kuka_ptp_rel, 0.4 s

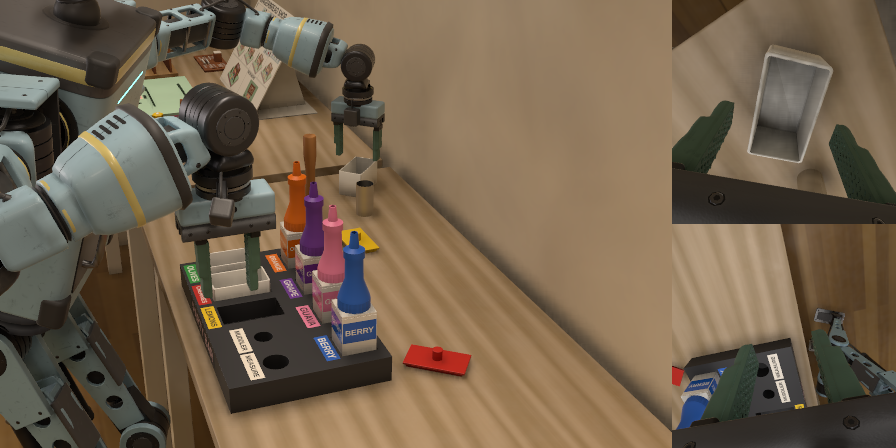R joints 103 85 -65 119 -80 108 106, 349 -433 292, 0 0 -100, -94 -35 0, 45. L joints 108 65 -108 73 95 -73 -105, 499 539 89, 0 1 -100, 93 -38 0, 79. Torso joints 473. Base. Camera 509 -1392 829, -3 90 -43, 100 3 -1

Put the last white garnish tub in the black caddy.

R: PTP_REL {A1 0.01, A2 0.07, A3 0.02, A4 0.07, A5 0.03, A6 -0.01, A7 0.01}
L: PTP_REL {A1 -3.99, A2 -1.74, A3 0.14, A4 -2.06, A5 -0.16, A6 3.60, A7 0.15}
